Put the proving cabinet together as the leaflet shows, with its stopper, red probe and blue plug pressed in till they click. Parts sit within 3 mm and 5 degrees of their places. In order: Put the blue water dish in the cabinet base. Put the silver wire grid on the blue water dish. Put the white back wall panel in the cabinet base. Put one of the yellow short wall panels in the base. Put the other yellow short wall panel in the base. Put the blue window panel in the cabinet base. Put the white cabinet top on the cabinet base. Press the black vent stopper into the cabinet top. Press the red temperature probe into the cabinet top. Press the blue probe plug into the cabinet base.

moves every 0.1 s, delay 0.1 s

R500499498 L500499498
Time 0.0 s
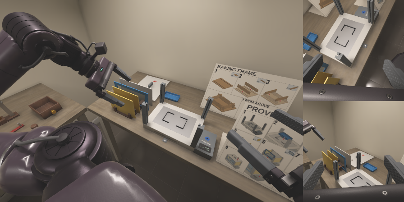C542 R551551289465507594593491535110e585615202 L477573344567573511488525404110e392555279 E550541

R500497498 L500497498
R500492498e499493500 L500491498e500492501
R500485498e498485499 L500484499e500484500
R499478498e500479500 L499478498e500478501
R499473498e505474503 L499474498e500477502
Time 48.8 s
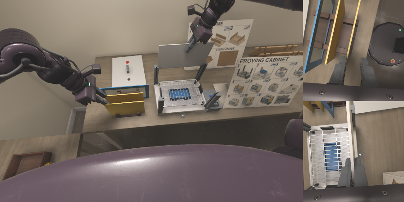C561 R543609378463593497491500600004e586526305 L450618317533594509523501403024e374556261 E494560

R501537498
R501537498
R501536498
R500535498
R501528498
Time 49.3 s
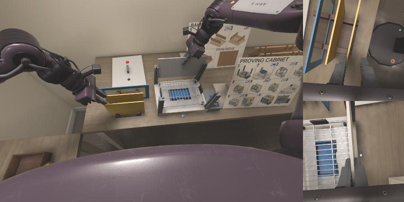C561 R543628378463593496491500600004e586537308 L450618317533594509523501403024e374556261 E494560

R501520498
R501513498
R501509498
R501504498
hold
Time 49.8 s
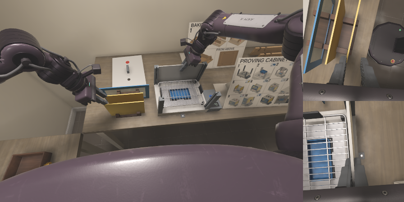C561 R543637378464593497491500600004e586541309 L450618317533594509523501403024e374556261 E494560

hold
R501502498499500501516
hold
hold
hold
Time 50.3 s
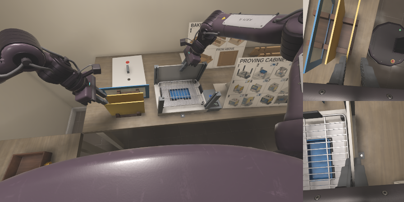C561 R543637378464593497491500600004e585541309 L450618317533594509523501403024e374556261 E494560

hold
R500500499500500501500
R500498499
hold
hold
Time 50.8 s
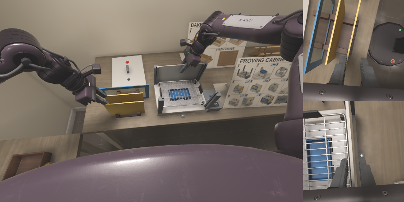C561 R543638378463593496491500600020e585541309 L450618317533594509523501403024e374556261 E494560

R500499498
hold
R501498498 L501500500
R504490499 L504501503500504501500
R507479499 L506501507500507502500
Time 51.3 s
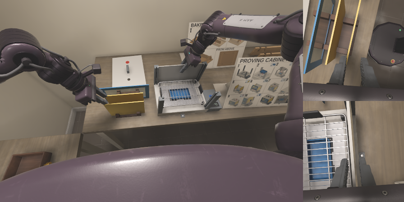C561 R544635378463593496491500600020e586540309 L451619318532594508519501402024e375556262 E494560

R505467497501500500500 L507501508501508502500e509495520
R499462492502500499504 L507501507501507502500e508492517
R484466486503500499500 L504500503500504501500
R471475482504500499505 L501500500
R472485484503501498500
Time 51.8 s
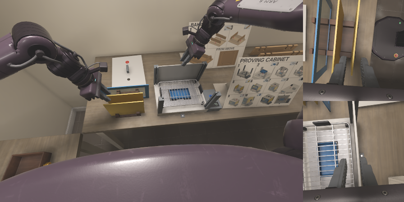C561 R538619373464593501491496600025e591530303 L453619321530595505511502401024e377554268 E494560

R480491490502500499500
R490495495501500500500
hold
R501500499
L501499498
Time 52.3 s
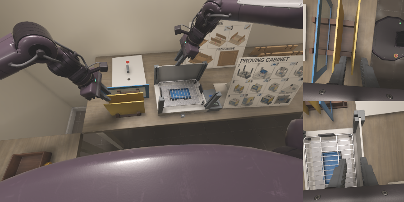C561 R533617371465594503492494599025e592529303 L453619322531595505511502401024e378554268 E494560

hold
hold
L500499498
R500499498
R500499498 L501499498
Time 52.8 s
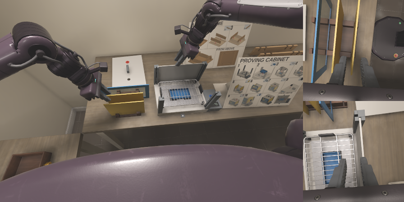C561 R533617371465594503492494599025e592529303 L453619321531595505511502401024e377554268 E494560

hold
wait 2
L506508499501501500500e503500505
Re497504503 L512517500e507500510
L518526501501501500500e509506514
L521532501e511512516
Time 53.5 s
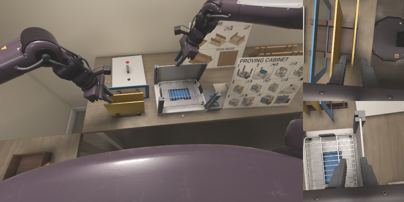C561 R533617371465594503492494599025e592530303 L457624322531595506510503401024e380555272 E494560

L519533501
L513529501
L509524500
L507520499
L505515499501501500500
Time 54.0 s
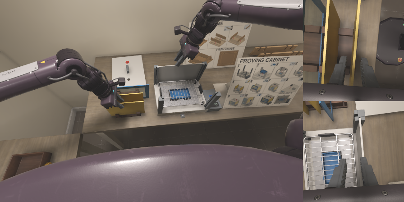C561 R533617371465594503492494599025e592530303 L464641322531595506510503400024e384562276 E494560

L504510500
L502505499
hold
L500499499
L499499499500500500475
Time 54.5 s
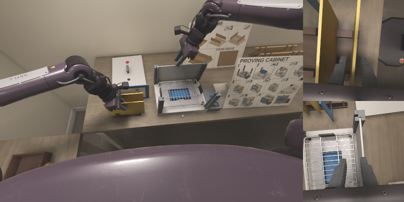C561 R533617371465594503492494599025e592530303 L466645323531595506509503400024e385563277 E494560

hold
hold
hold
hold
hold
hold
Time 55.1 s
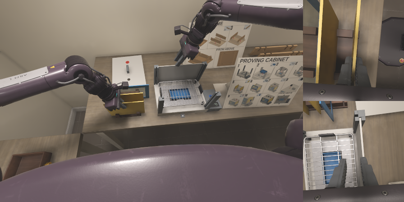C561 R533617371465594503492494599025e592530303 L466645323531595506509503400003e385563277 E494560

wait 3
R507496501 L501488498
R515493504 L501475498
R524490506 L500461498
R529488507 L500451497500499500500
R525489506 L501447498e499467502
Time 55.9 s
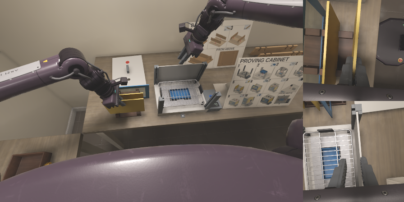C561 R542613374465594503492494599025e594528301 L466629322531595506509504401003e383557277 E494560

R516493504 L503447500500498500500e502457504
R508497501 L503447503499495501500e505455504
R502499500 L505450504498493501500e510454504
L508457507498489502500e515458506
L511464511499485502500e520463509
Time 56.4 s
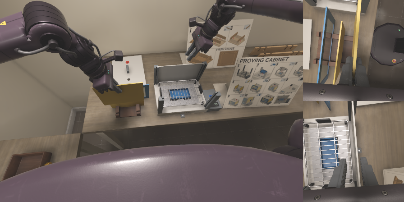C561 R546611375465594503492494599025e594527301 L468602325528596508521502402003e387533278 E494560

L513478512498484502500e520475512
L514488512499483502500e521482513
L513493513499483502500e521485513
L512494513499483501500e520487512
L512495512500483501500e521487511
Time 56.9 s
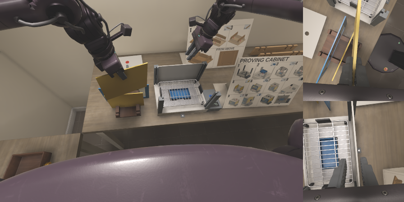C561 R546612375465594503492494599025e594527301 L475595331522597512548500412003e397522284 E494560

L512495511500483501500e522487510
L512494511500483501500e522489510
L512494511500483501500e522493511
L512494512501483501500e523491509
L512495512501483501500e525488507
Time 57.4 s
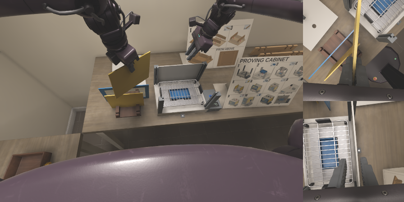C561 R546612375465594503492494599025e594527301 L483592339514597518576501435003e409516288 E494560

L511495512501483500500e524492508
L512494512501483500500e523496509
L512495511501483500500e525494507
L511496511502483500500e526492504
L511497512502483499500e525495505
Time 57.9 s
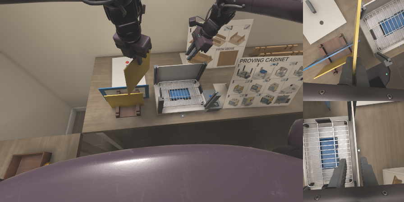C561 R546612375465594503492494599025e594528300 L489591346507597522592502460003e422511291 E494560

L512497512502483499500e525499507
R499499498 L511499511503483499500e526498506
L511500511503483499500e527497503
L511499511503484499500e527500504
L511500511503485499500
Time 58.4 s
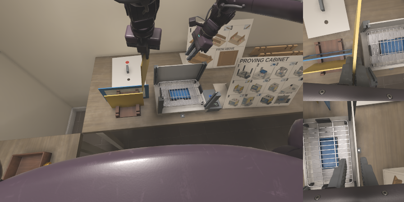C561 R546612375465594503492494599025e593527300 L496590353501596528600502492003e435509293 E494560

L508500508503488499500
L505500505502492499500
L502499501501496499500
L499499499
hold
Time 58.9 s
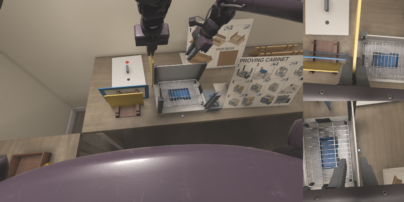C561 R546612375465594503492494599025e593527300 L500591357497595531600500509003e440511294 E494560

L499499498500500500500
L501499497
L508501491499500500500e511498499
L516504485498500500500e517495497
L520506483498500500500e518499499
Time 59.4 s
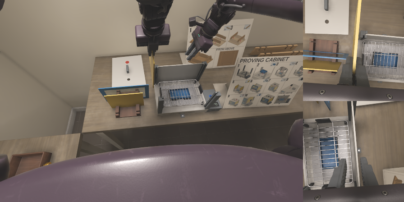C561 R546612375465594503492494599025e594527300 L504592354497596529600500509003e444509293 E494560

L519508483498500499500e516504502
L512511488498500499500
L504513494
L499512498
L498509499
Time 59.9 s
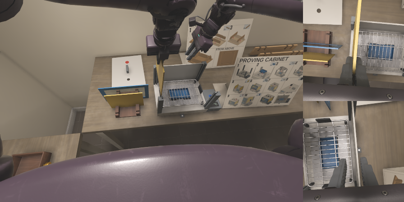C561 R546612375465594503492494599025e593527301 L509597349498596526600500509003e447512295 E494560

L498504501
L499500502
L500500499503500500500
L500502496505500500500
L499501495504500500500
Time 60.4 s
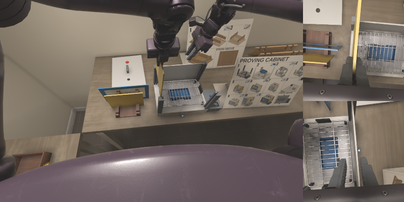C561 R546612375465594503492494599025e593527301 L509600350497596528600500509003e447513295 E494560

L499500496
hold
hold
L499499498
hold
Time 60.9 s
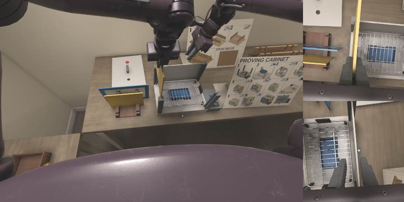C561 R546612375465594503492494599025e593527300 L509600349497595531600500509003e447512295 E494560

L499500498
L499508498
L499519498
L499528499
L499534499
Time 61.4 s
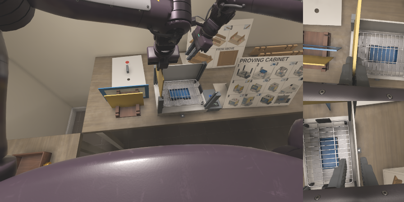C561 R546612375465594503492494599025e593527301 L509608349497595530600500509003e448516297 E494560

L499537499
L499537498
L499536498
L499535498e508519506
L500528498
